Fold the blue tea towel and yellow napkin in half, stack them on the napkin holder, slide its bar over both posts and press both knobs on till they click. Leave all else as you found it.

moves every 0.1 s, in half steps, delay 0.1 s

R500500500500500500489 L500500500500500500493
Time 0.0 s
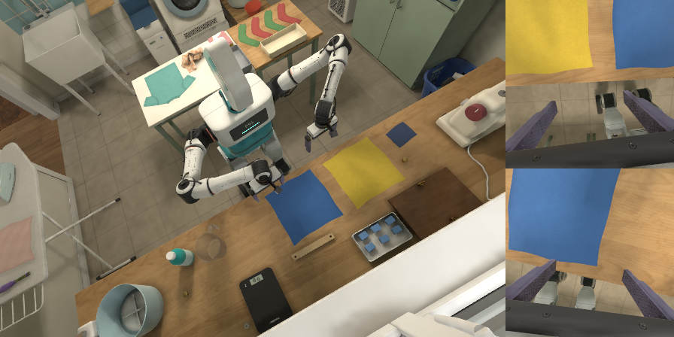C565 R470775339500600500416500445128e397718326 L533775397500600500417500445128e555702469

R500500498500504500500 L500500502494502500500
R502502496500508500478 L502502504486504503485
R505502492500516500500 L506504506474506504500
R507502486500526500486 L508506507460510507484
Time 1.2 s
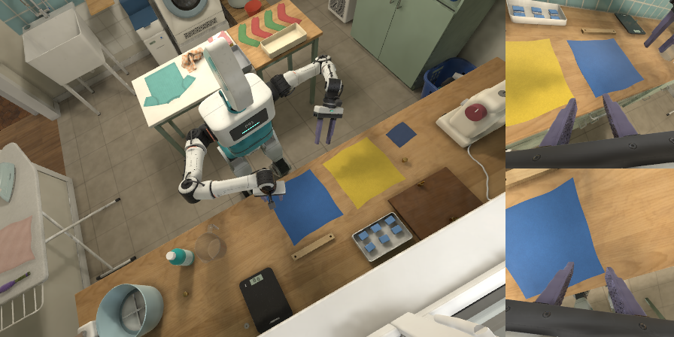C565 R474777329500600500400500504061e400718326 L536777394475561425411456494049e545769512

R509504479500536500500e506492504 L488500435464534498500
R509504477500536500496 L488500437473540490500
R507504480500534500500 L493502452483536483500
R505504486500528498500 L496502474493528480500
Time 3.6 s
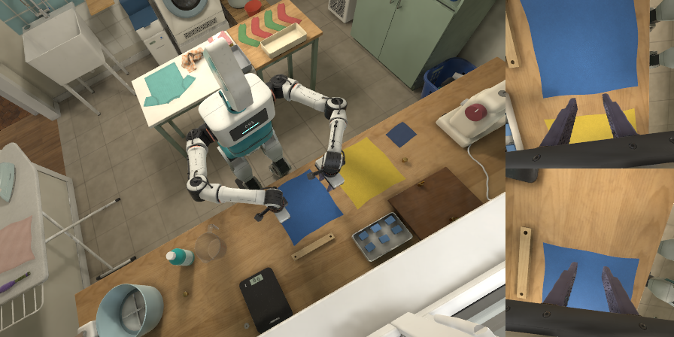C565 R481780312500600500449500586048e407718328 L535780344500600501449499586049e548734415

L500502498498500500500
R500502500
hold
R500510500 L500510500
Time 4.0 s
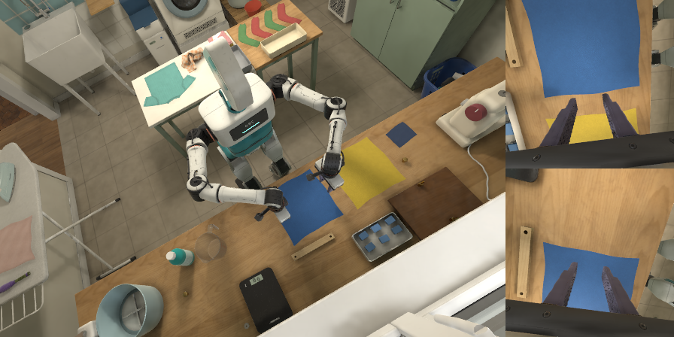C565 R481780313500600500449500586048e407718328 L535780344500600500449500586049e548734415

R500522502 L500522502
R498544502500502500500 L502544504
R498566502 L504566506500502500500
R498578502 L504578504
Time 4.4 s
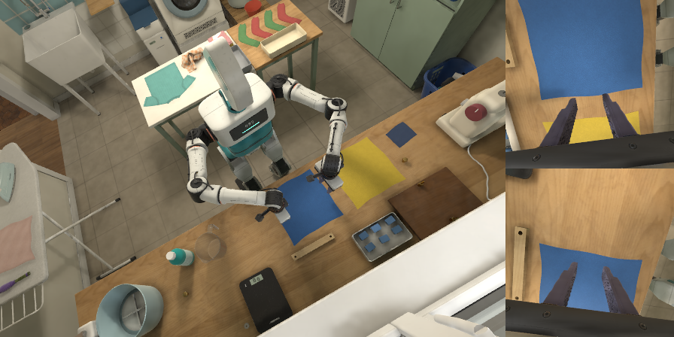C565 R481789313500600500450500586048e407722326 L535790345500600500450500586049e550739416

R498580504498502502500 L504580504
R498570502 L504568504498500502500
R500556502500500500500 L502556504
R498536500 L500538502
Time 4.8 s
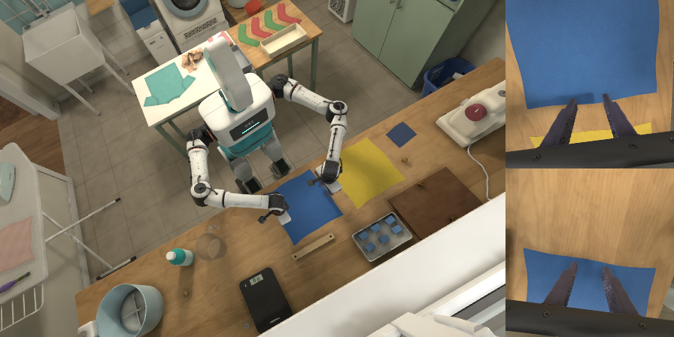C565 R481805314499600500450500587048e407729324 L536805346499600499450500587049e552747419

R498522500 L498522500
R500510500 L500510500
hold
hold
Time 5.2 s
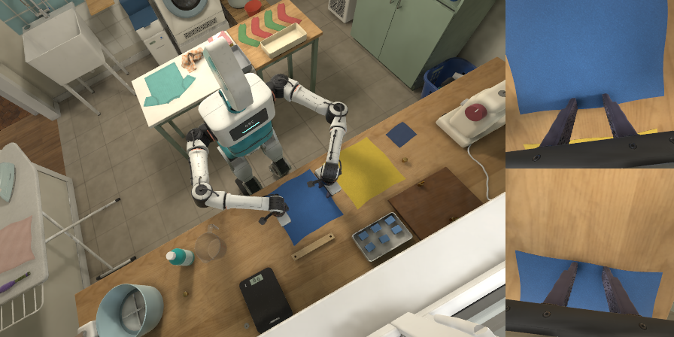C565 R480808314499600500450500587048e407730324 L536808346499600499450500587049e552749419

hold
R500500500
R500504500 L500502500
R500508500 L500506500
R500512500
L500506500500500500497
hold
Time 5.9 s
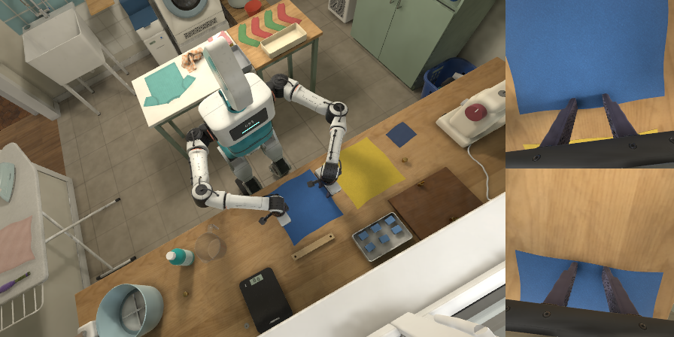C565 R480808314500600500450500587048e407730324 L536808346499600499450500587049e552749419

hold
hold
hold
R500512500500500500490 L500506498500500500490
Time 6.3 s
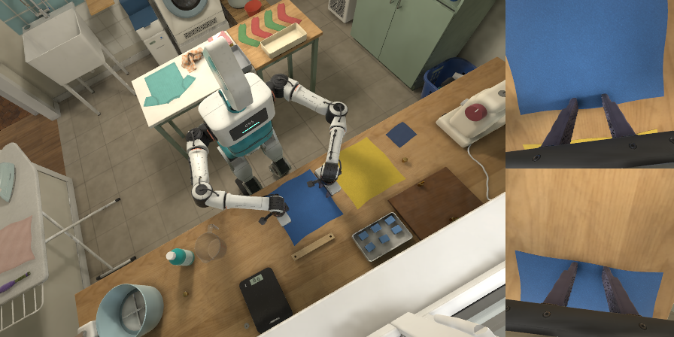C565 R480808314500600500450500587048e407731324 L536808346499600499450500587046e552749419

R500512500500500500490 L500506498500500500490
R500512500500500500490 L502506498500500500490
L502506498500500500490
R498512500500498500490 L502506498500500500490
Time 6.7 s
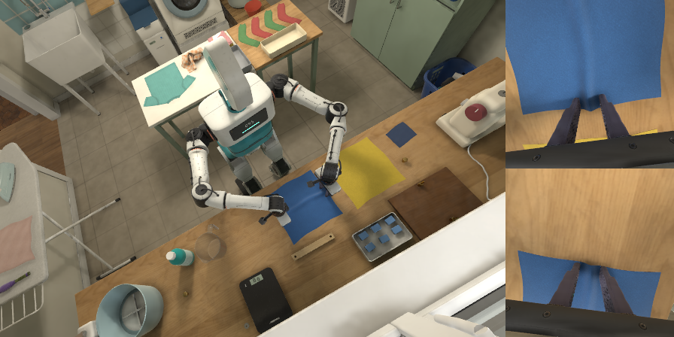C565 R480808314500600500450500587038e407731324 L536808346499600499450500587037e552749419

R500512500500498500490
R500512498500500500490 L500506500500498500490
R500512498500500502490 L500506500500498500490
R498512498500500502491 L500506500500500500492
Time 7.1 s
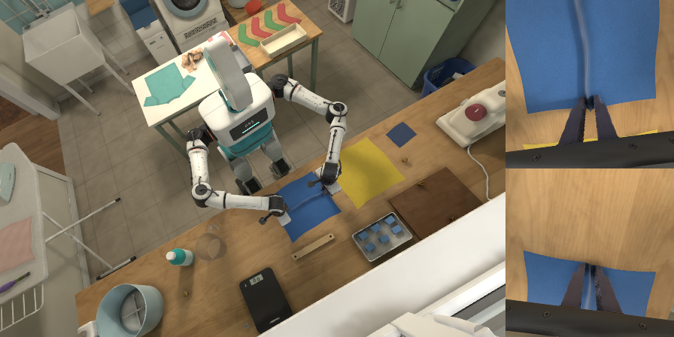C565 R481808314500600500450500586019e407731324 L536808346500600499449501586017e552749419

R498512498500500500491 L502506498502500500492
R498512498500500500495 L502506498502500500492
R498512498500500500495 L500506500500500500495
hold
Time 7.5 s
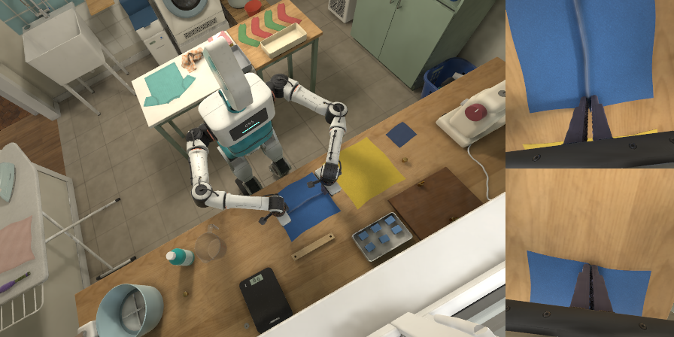C565 R481808314500600500449501586003e407731324 L536808346500600499449500586003e552749419

hold
R498512498500500502500
hold
hold
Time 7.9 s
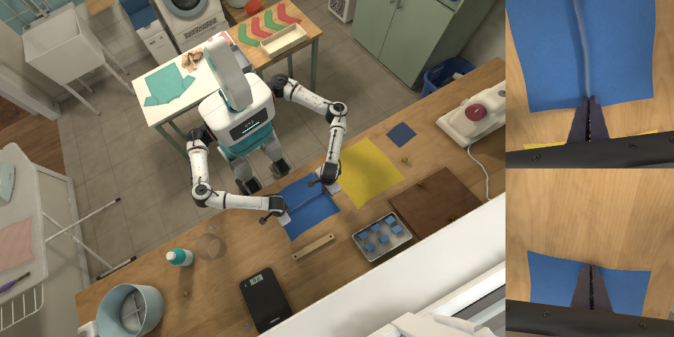C565 R481808314500600500449500586003e407731324 L536808346500600499449501586003e552749419

hold
R498506498 L500498500
R498496498 L500488500
R498474500498500500500 L500468498
R500450500496500498500 L500448500496500498500
R500428500492500495500 L500428500492500495500
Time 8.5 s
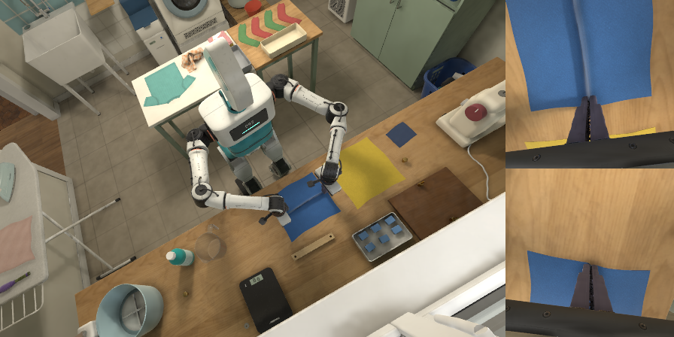C565 R480804314500600499449501586003e406728324 L536803345500600499449501586003e552746419

R500414500490500495500 L500414502490500493500
R500406500488502493500 L500406500488500493500
R500404504486502493500 L504404502487500491500e505448514
R507408516486504493500 L512408507485504491500
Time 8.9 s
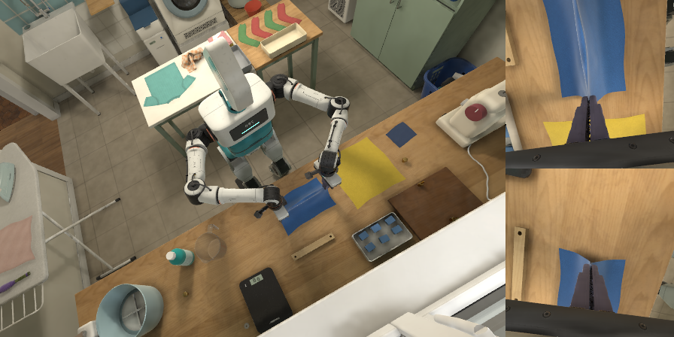C565 R481788314505600492450509586003e403721326 L536787346504600491450510586003e553740421

R516416527484506493500e499446522 L523416515485508491500
R527426542481510491500 L537426522483510491500
R532434554481514491500 L548434527481514491500
R534440558484516493500 L550440529484514493500
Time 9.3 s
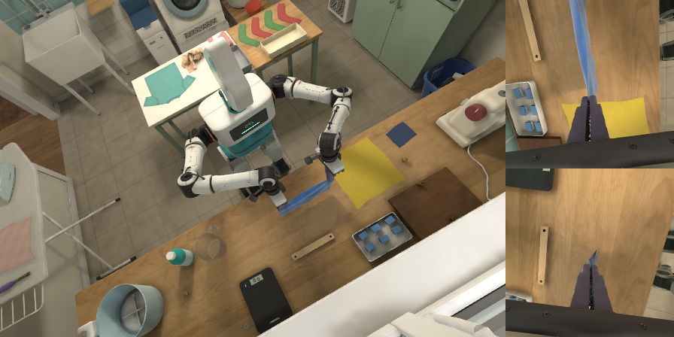C565 R485768321511597477457526586003e403707332 L542767349511597477456525586003e558731431

R532448554486514493500 L548448527486514493500
R523462539488510495500 L535462518488510495500
R514476523492506497500 L521476511492506497500
R505490510 L510488505
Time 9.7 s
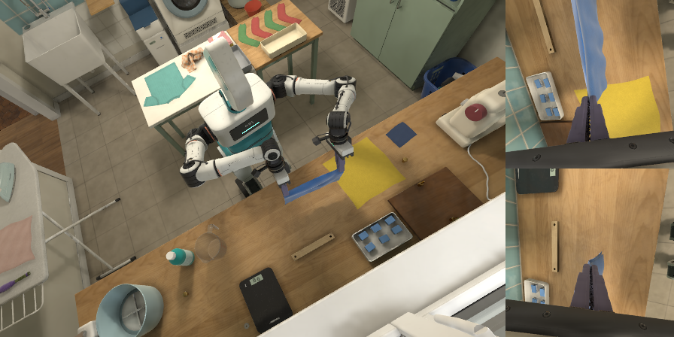C565 R491757331513593466466537587003e409700338 L551756354513593466466536587003e562730440

R500498502
hold
hold
B500500501
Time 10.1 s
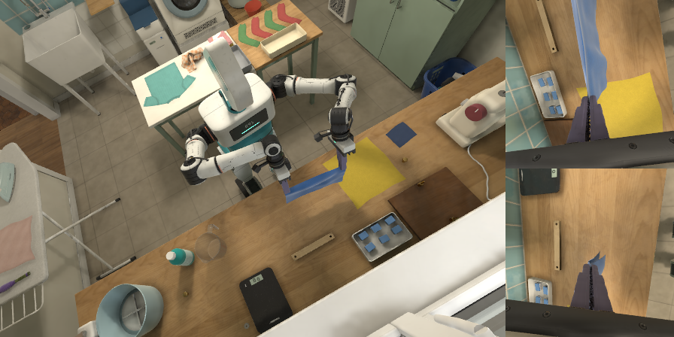C565 R491756332513593465467537587003e409700338 L551756355513593465466537587003e562730441

B500500505
B500500512
R500500500 B500500521
B500500529
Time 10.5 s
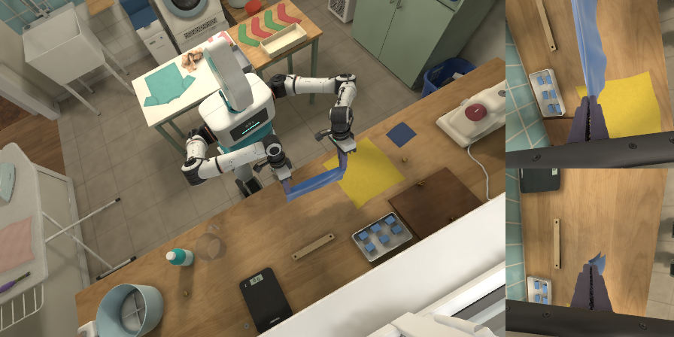C565 R494757333514593466465537586003e413700337 L553756358514593466464537586003e562730445

R502500502 L502500502 B500500536
L502500504 B500500543
B500500550
B500500556
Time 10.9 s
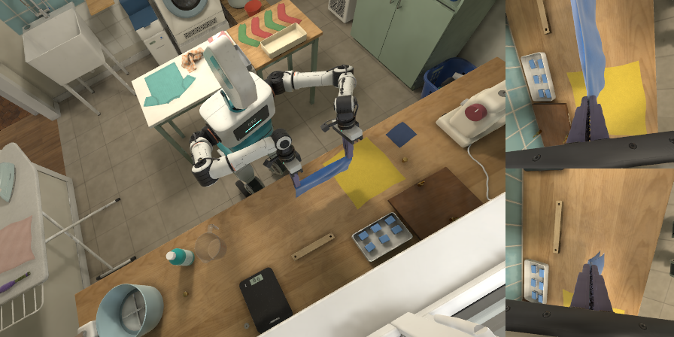C565 R506757342518593468455537581003e427700336 L563756373518593468454537581003e560730462

B500500562
B500500567
L502500502 B500500571
B500500575
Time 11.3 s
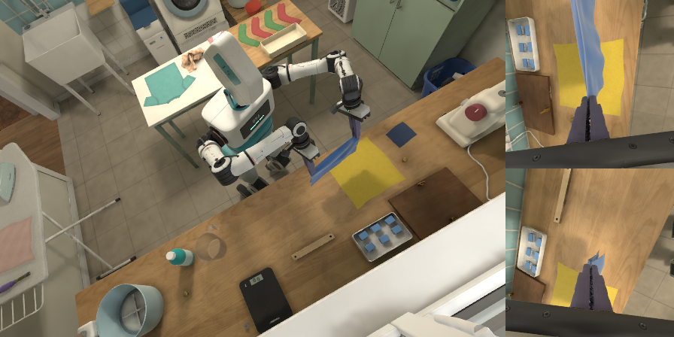C565 R524757358524593472440537571003e448700337 L574756399524593472440537571003e554730487

R500500500 B500500578
B500500580
B500500582
B500500583
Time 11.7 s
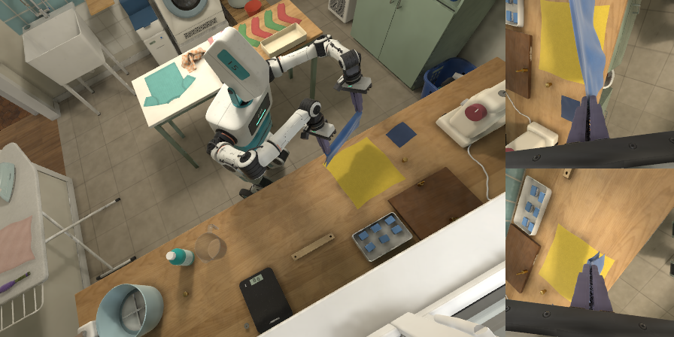C565 R540757379529593477427537557003e467700342 L579756430529593477426537557003e544730509

L500500502 B500500582
B500500581
B500500580
B500500579
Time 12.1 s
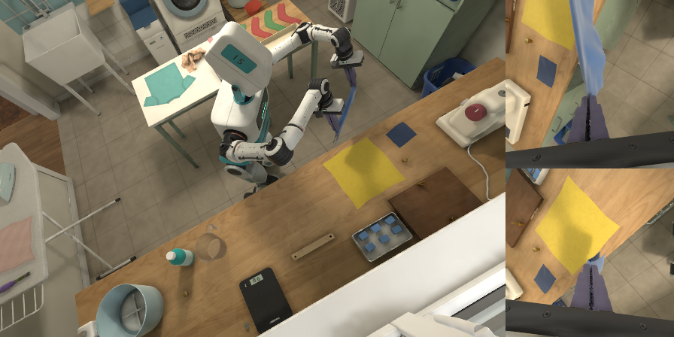C565 R552757408534593485415537537003e491700353 L578756467534593485415537536003e523730534

B500500575
L500500500 B500500571
B500500567
B500500562
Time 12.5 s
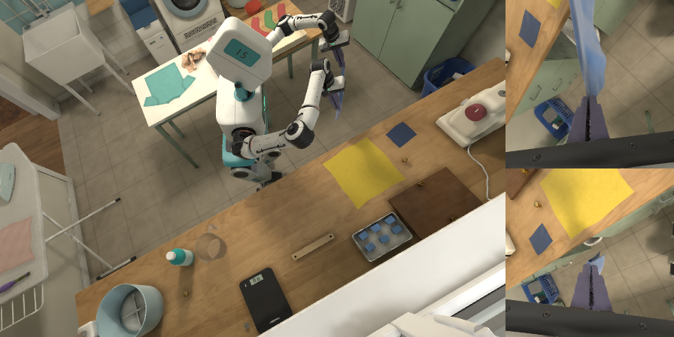C565 R557757439537593494408537514003e513700373 L567756503537593494408537514003e494730556

B500500556
L500500500502500500500 B500500549
B500500543
R500500498 L502500498 B500500536
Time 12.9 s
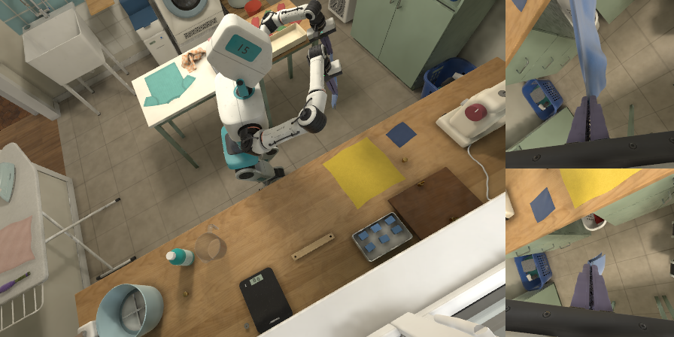C565 R556757460537593500407537499003e523700387 L555756524537593500407537499003e476730564

B500500529
R500500496 B500500521
B500500513
L502500498
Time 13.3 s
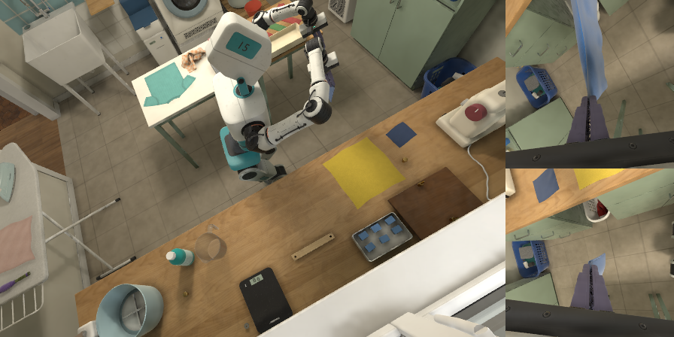C565 R554757469537593503408537491003e526700392 L548756534537593503408537491003e467730567

R502500498 B506500500
L500500500 B515500499
B527500500
B537500500
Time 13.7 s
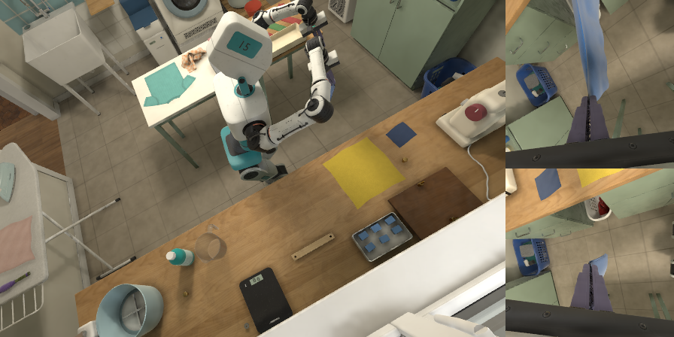C565 R557756471537593504408537491003e532700394 L551755535537593504408537491003e473730569

B546500500
B553500500
B559500499
B564500499
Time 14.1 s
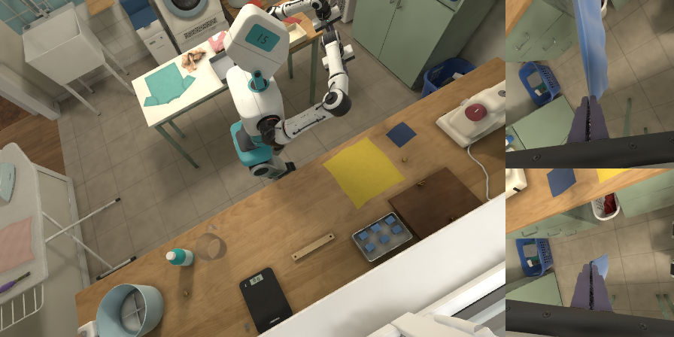C565 R578756477537593504408537491003e553700401 L571755541537593504408537491003e495730575

B566500499
B567500500
B565500500
B562500500
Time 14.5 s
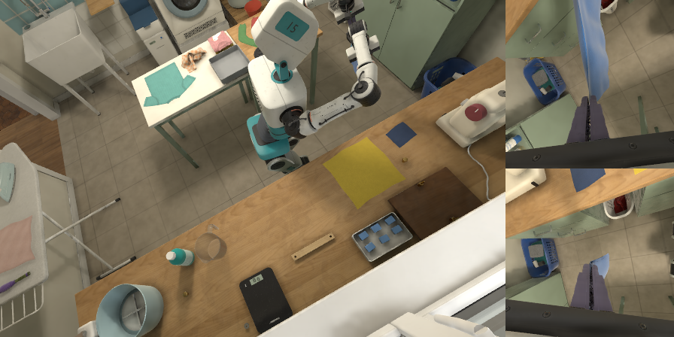C565 R605757486537593504408537491003e581700410 L600756550537593504408537491003e523730584

B557500499
B550500499
B542500500
B533500500
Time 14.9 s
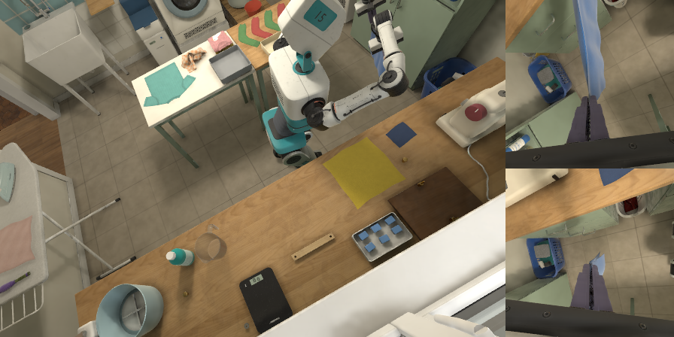C565 R626757492537593503407537491003e598700415 L621756556537593503407537491003e541730590

B523500500
B512500500
B503500498
B500500492
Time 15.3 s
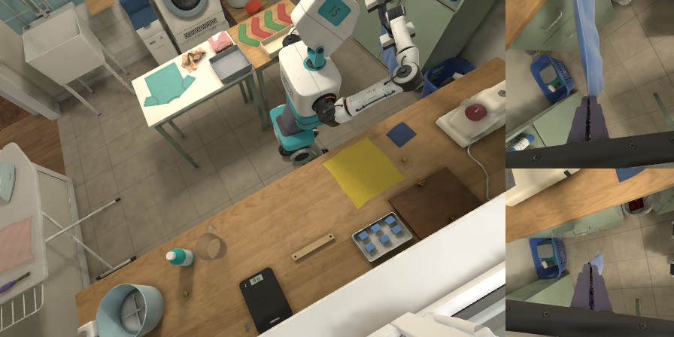C565 R637757496537593503407537491003e609700418 L631756560537593503407537491003e551730593

B500500484
B501500475
R502500498500502500500 B502500466
L500500498 B502500458
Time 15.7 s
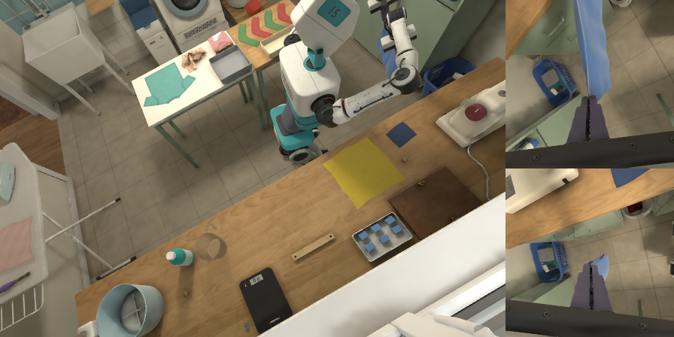C565 R638757488537593501407537497003e605700412 L636756553537593501407537497003e560730590

L502500498 B502500452
R500500496 B502500445
B502500439
R500500498 B502500433
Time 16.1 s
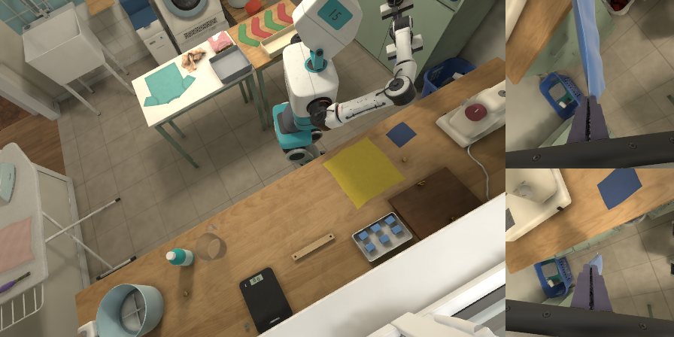C565 R640756469537593495408537512003e595700397 L648756533537593495408537511003e580730581

B503500428
L500500500 B503500424
B503499422
B503499420
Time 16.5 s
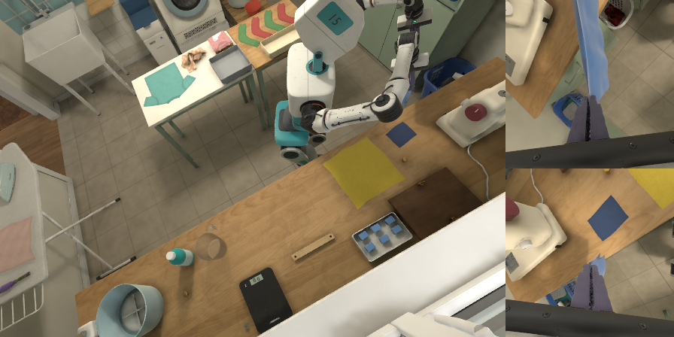C565 R638757441535593487413537532003e578700381 L661756502535593488412537531003e605730563

L500498500 B503500419
B502500418
B502500419
R498500498 B503500420
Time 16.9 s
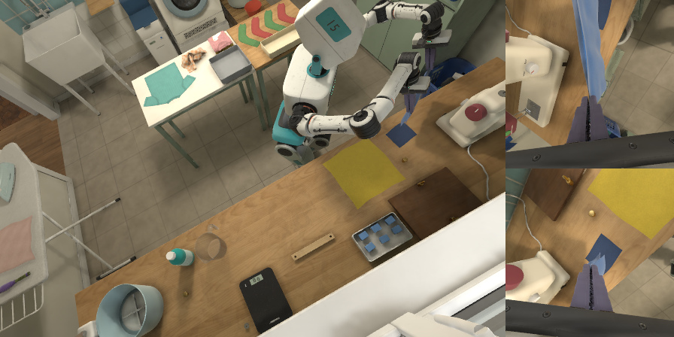C565 R629757412531593479423537552003e556700368 L666756465530593479423537552003e627730538

B503500423
B503500427
B502500431
B502500436
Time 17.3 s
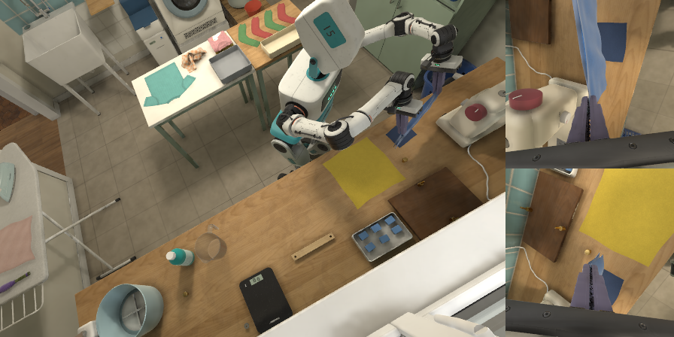C565 R614757387525593473437537569003e533700362 L662756431525593473437537568003e641729511

B502500441
R500500500 B502500448
L502500502 B502500455
B501500463
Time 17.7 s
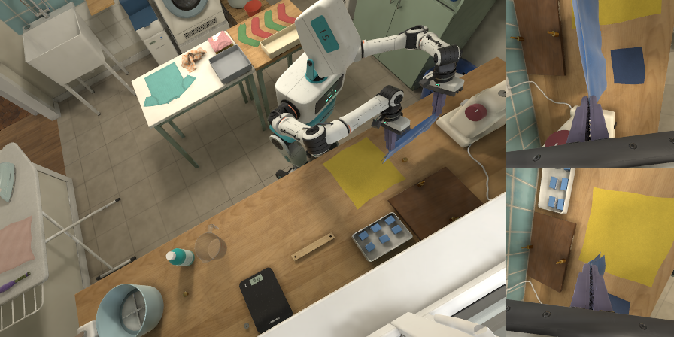C565 R600757371520593469450537578003e517700360 L654756406520593469449537578003e647729490

R500500502 L502500504 B501500471
B501499479
B500500488
R502500500 L502500502
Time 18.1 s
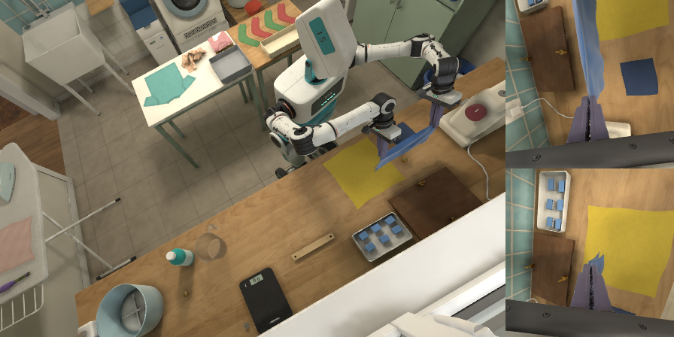C565 R592757365518593467457537582003e510700360 L649756395518593468456537582003e648730481

L502500504
hold
hold
hold
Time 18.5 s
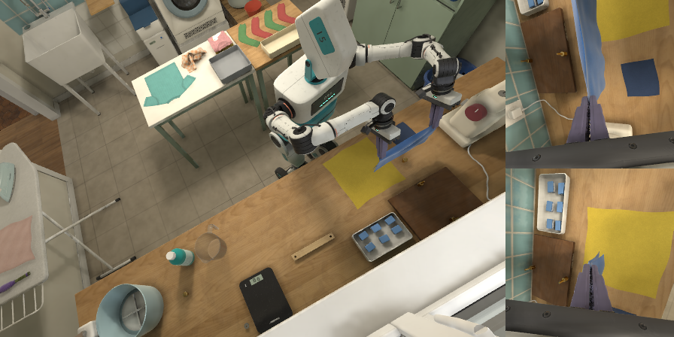C565 R592757365517593467457537582003e510700361 L649756396518593467456537582003e649730482

hold
R500500500
L500500500
hold
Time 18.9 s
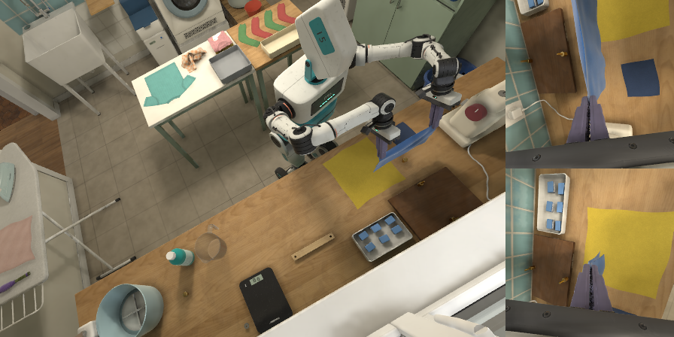C565 R592757365517593467457537582003e510700361 L649756395517593467456537582003e649730482

hold
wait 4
R509498487496500498500 L509498487496500498500
R520496471492500497500 L520498471492500497500
R537494446486500493500 L537496446486500493500
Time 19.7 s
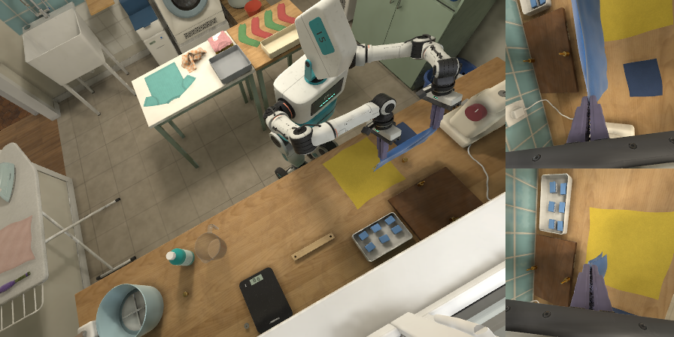C565 R594756362519592464457540581003e511700361 L651755392519592465456540581003e648730481

R549492425479500489500 L551494425479500489500
R558490412475500488500 L558492412477500485500
R562490408475500486500 L562492408473500486500
R564490406473500486500 L564492406471500486500
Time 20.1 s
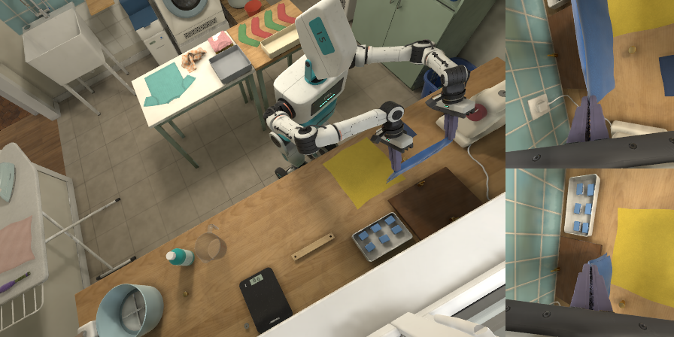C565 R605755347525584452461554574003e514702362 L661754377525584453460554574003e648732476

R564492404471500486500 L564494406471500484500e492514472
R560500404471500484500e522520501 L560502404471500482500e490518473
R556508402469498482500e520522497 L556508402469500482500e492528470
R552516402469498482500 L552514402467500484500
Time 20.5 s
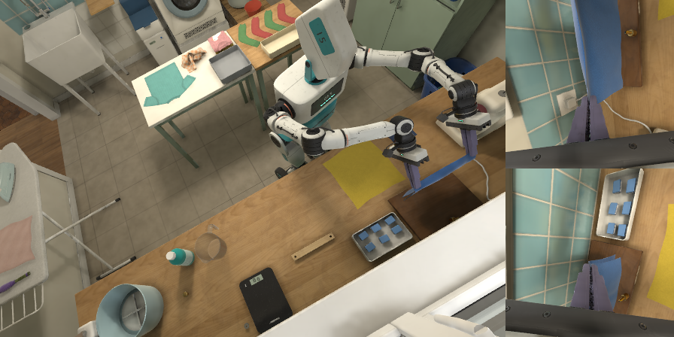C565 R619754324534567435469574560003e521707362 L676754354535568435468574560003e645736467

R550522405469500484500 L552522404467500482500
R550528407469500484500 L548528407469500482500
R547538415471498484500 L545536415471500484500
R536548432475498486500 L536548432475500488500
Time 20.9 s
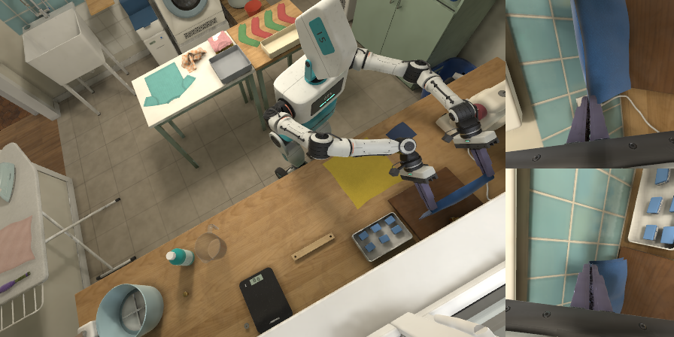C565 R630761304541548422478588542003e528718362 L687761334541548422478588542003e641745458

R523556454483500491500 L525558452483500491500
R505564492496500498500 L505562490496500498500
R488568525508500503500 L488566525508500503500
R471570552521500509500 L473570554519498509500
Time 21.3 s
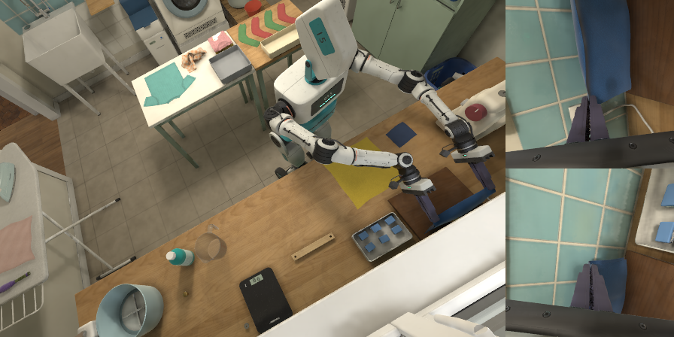C565 R632774301542544421479590539003e531726361 L688774331542544421480590539003e640753457

R464574568527500512500 L464574568525498514500e525510548
R463576573529500514500 L463576573529500516500e523500543
R464576568527500516500 L464576568529502514500
R470568556523500515500 L472568556525500512500
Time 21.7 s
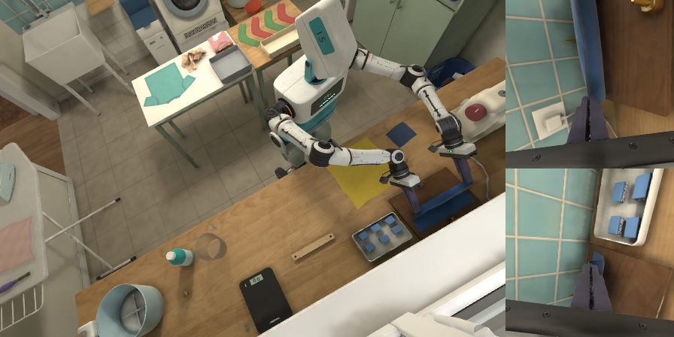C565 R624791316537563431471578555003e527726358 L681790346537562431471578555003e644755466

R479554543519500509500e498506496 L477554544519500511500
R486534527512500505500 L484534529510500507500
R491518515506500504500 L493518516506500504500
L498508506
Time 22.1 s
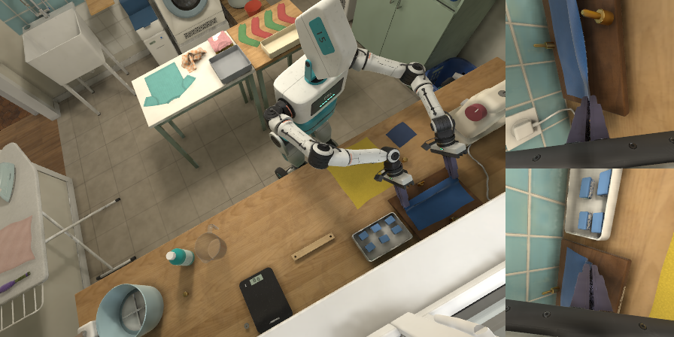C565 R620798322534570437467571562003e527727357 L677798352534570437467572562003e645756469

hold
R500500500 L500500500
hold
R500500500500500500513 L500500500500500500513
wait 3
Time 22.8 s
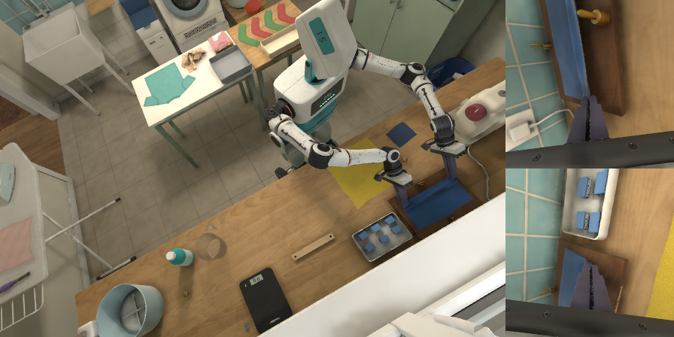C565 R620799323533571438467571562003e527727357 L677799353533571438467571562003e645756469

hold
hold
R500498502500500500503 L498498500
R496494506 L496492506
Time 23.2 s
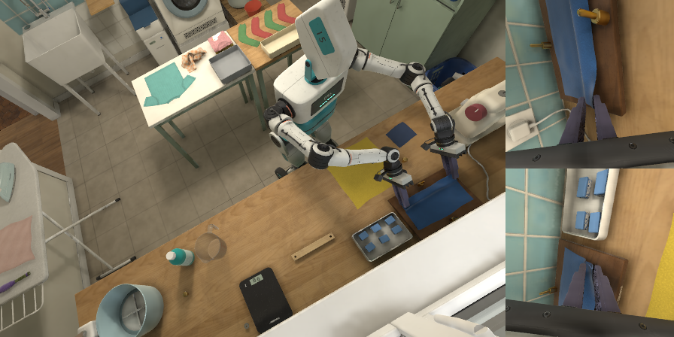C565 R620799322533571438467571562019e527727357 L677799353533571438467571562016e645756469

R493486514500500500504 L493484514500500500507
R488472525 L486474525
R478462533502502502508 L476464532502500502515
R460458537508502505500 L462458537508500505500
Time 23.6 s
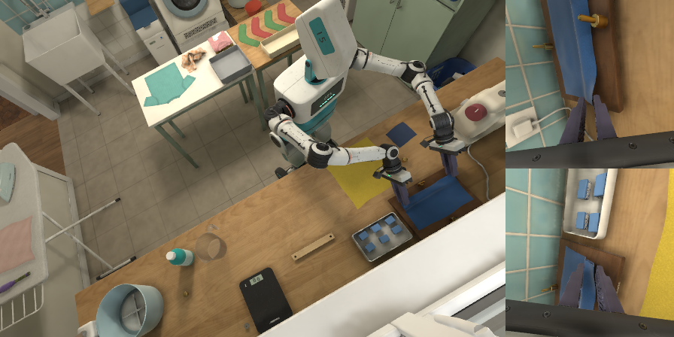C565 R619796326534571438467571562023e525724357 L675796356533571438467571562016e647755473

R444460538515500509508 L444460540515500509507
R428470535523498513500 L426468539523500513500
R416480535529500516507 L412480540529498516508
R408490538531500518500 L404490538533498518500
